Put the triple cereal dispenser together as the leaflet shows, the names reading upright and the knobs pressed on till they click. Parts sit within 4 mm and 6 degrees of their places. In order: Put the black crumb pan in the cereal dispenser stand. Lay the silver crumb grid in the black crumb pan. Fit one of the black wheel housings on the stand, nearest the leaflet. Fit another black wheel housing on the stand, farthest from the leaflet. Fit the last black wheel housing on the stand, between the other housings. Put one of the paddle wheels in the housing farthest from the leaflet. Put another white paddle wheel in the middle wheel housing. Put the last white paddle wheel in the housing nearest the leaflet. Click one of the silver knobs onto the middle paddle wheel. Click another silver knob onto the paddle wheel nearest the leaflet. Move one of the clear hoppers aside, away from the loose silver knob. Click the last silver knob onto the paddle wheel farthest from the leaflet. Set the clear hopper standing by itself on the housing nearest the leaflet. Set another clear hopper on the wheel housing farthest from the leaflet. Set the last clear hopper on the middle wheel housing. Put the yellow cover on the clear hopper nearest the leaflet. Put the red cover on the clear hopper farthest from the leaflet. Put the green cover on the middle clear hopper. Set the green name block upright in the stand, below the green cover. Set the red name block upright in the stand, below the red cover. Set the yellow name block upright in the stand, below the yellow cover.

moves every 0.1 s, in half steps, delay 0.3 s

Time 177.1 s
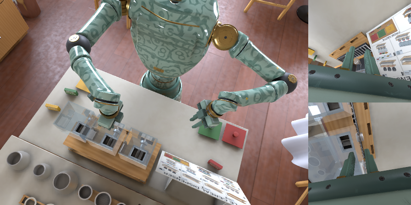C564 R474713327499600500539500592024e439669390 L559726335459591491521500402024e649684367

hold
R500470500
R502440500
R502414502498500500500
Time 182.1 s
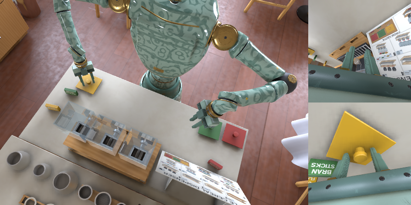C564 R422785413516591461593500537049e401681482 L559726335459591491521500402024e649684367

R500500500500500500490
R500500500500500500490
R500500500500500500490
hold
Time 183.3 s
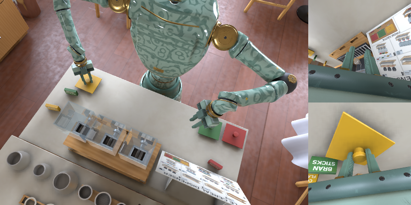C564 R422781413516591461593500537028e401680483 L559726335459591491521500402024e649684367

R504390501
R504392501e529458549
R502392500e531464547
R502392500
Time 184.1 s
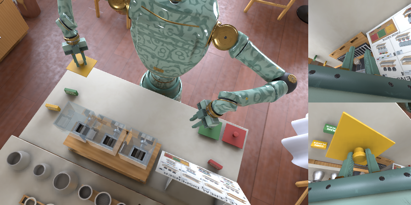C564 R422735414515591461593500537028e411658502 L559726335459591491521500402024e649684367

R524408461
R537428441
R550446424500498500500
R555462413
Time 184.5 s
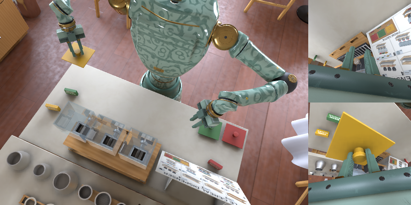C564 R424712411515591461593501537028e415654506 L559726335459591491521499402024e649684367

R556474409e433632335
R558482407496502499500e463614325
R560482408e491564329
R564484408
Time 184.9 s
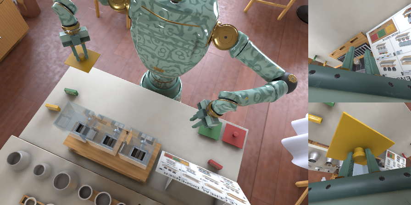C564 R436701395516591461592500538028e402666486 L559726335459591491521499402024e649684367

R564486410
R562488410
R560488410
R560486410e546498392
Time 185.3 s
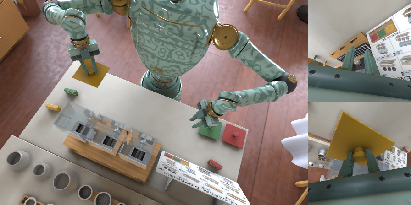C564 R449698375516591461592500538028e399683449 L559726335459591491521499402024e649684367

R562486410e551498400
R560488412e556496409
R560488410
R560486410
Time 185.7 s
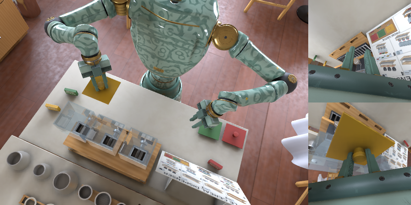C564 R463695355516591462592500538028e407682423 L559726335459591491521499402024e649684367

R560486412496500497500
R560486412
R560488410e586492438
R560488408e593490443
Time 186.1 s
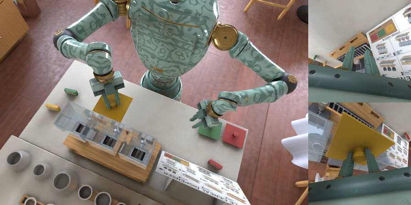C564 R477692336516591462592500538028e421679403 L559726335459591491521499402024e649684367

R558490409e596482450
R558492411
R553498417
R537514441
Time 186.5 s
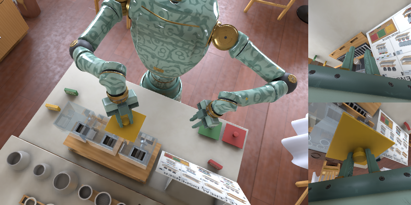C564 R489690319517591462592499539028e440676389 L559726335459591491521499402024e649684367

R519524468
R502518486
hold
hold
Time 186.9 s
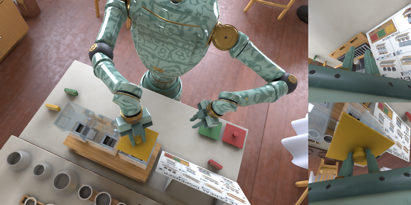C564 R502691302516591462592500539028e461671382 L560726335459591491521500402024e649684367

hold
hold
hold
hold
hold
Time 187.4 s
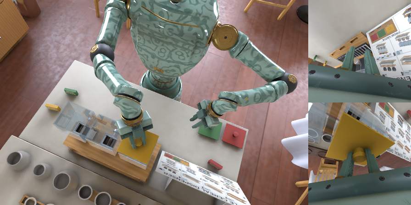C564 R501693300516590460592500538028e462672382 L559726335459591491521500402024e649684367

hold
R502512502502502500500
R506524501502504498500
R506520501
hold
R500504502
R500510502
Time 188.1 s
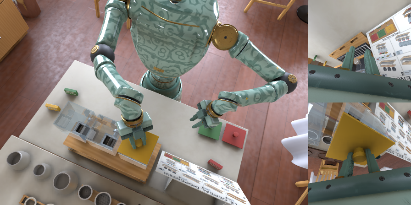C564 R502696300516591461593499537028e462674382 L559726335459591491521500402024e649684367

R500514500
R500514500
R500508502
hold
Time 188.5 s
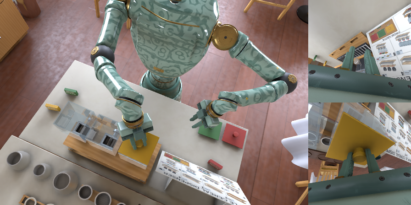C564 R502698300516591461593499537028e462675382 L559726335459591491521500402024e649684367

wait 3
R502498502
R504498503
hold
hold
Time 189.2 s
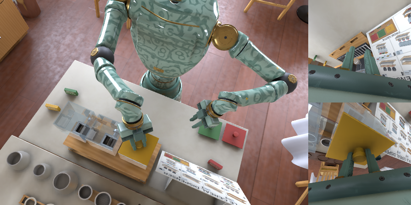C564 R502700300516591461593499537028e461676382 L559726335459591491521500402024e649684367

hold
R500500500500500500522
hold
hold
R500498502
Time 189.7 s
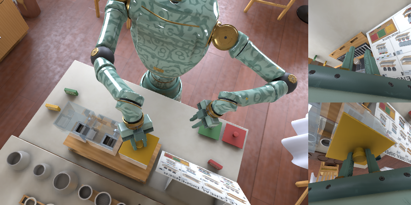C564 R502700300516591461593499537028e462676382 L559726335459591491521500402024e649684367

hold
hold
R496474512
R491446521
R488432525
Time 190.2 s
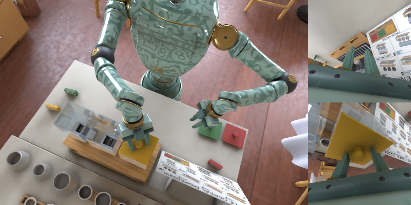C564 R502700300516591461593499537050e462676382 L559726335459591491521500402024e649684367

R486436526500498500500
R469470546500496500500
R451508572500494502500
R439532584502492502500
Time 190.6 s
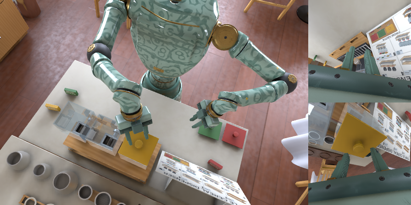C564 R501691304516591461593499537050e459672383 L559726335459591491521500402024e649684367

R439542586502492500500
R443546587502492500500
R443548587504490501500
R441548586504490501500e427548568
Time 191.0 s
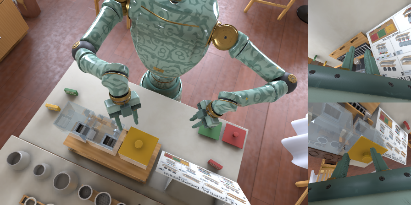C564 R489691319517590461591500541050e443677388 L559726335459591491521500402024e649684367

R441548586504492501500e434548575
R441548584502492500500e439542582
R443548585502490500500e442540589
R443548585502490500500e450538594
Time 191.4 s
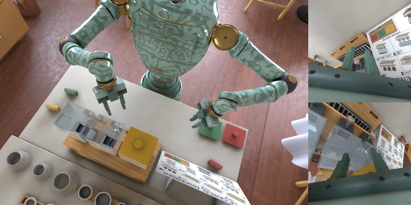C564 R476701337520590462588500547050e424687402 L559726335459591491521500402024e649684367

R441548584502492500500e455534602
R441548584502492500500e462526610
R443548587502490500500e469520617
R445546585502492500500e476512620
